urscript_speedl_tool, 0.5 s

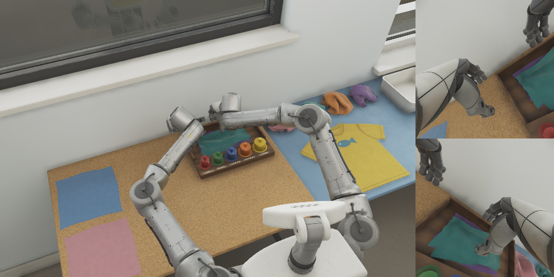R 22 1211 1223, 0 100 0, -38 0 93, 71, tips 12 7 134, 25 94 136, 6 94 135, -11 95 132. L -142 1210 1156, 0 100 0, 37 0 -93, 71, tips 11 -7 134, 25 -95 136, 6 -94 135, -11 -95 132. Base. Camera 1338, -1 73 68, 100 2 0

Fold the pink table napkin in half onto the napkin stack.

speedl(in_tool([0.002, 0.000, 0.000, 0.00, 0.00, 0.00]), a=5) # right
rq_move(81) # right
set_thumb([0.000, 0.000, 0.000]) # right
set_index([0.000, 0.000, 0.000]) # right
set_middle([0.000, 0.000, 0.000]) # right
set_ring([0.000, 0.000, 0.000]) # right
speedl(in_tool([-0.002, 0.000, 0.001, 0.00, 0.00, 0.00]), a=5) # left
rq_move(79) # left
set_thumb([0.000, 0.000, 0.000]) # left
set_index([0.000, 0.000, 0.000]) # left
set_middle([0.000, 0.000, 0.000]) # left
set_ring([0.000, 0.000, 0.000]) # left
set_base([-0.033, 0.282, 0.005])
